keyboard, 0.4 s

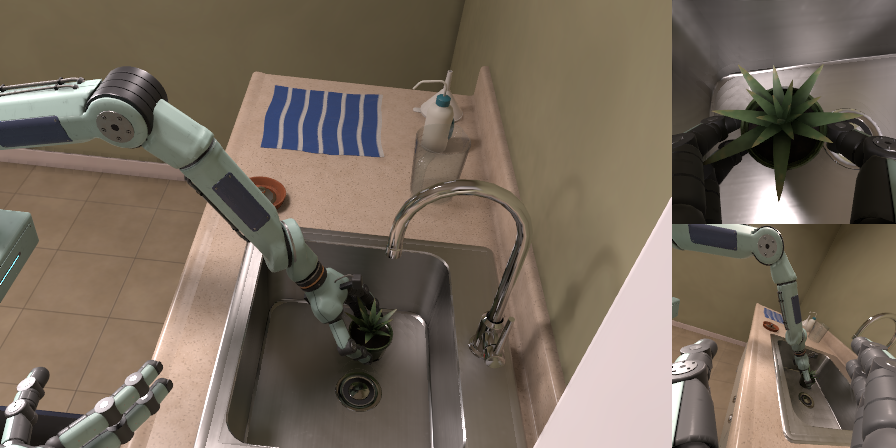R -245 680 456, 27 7 96, 90 -37 -23, 152, tips 0 -92 177, 15 90 178, -15 90 178. L 143 1004 814, 64 77 -9, -14 0 -99, 77, tips 0 50 177, 15 -55 178, -15 -43 178. Camera 1055, 5 66 75, 100 -8 0

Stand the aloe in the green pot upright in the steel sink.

L> f13 x1 thumb 0 12 1 index 0 -4 0 middle 0 -9 1
